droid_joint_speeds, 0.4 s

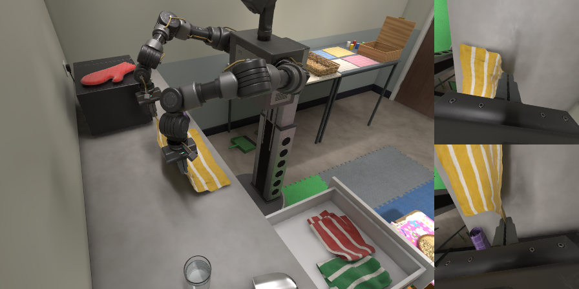R joints 112 3 -123 74 -65 35 72, 587 -82 1076, -8 4 -100, 100 -1 -8, 2. L joints 116 29 -133 78 -68 33 44, 592 344 1077, -8 -3 -100, 100 -1 -8, 2. Torso joints 808. Camera 780 1005 1739, -34 -70 -63, -90 44 0

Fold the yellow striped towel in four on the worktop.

[-0.12, -0.20, -0.23, -0.55, 0.09, 0.11, -0.27, 1.00, -0.22, -0.19, 0.04, -0.57, 0.01, 0.03, -0.27, 0.98, 0.000]
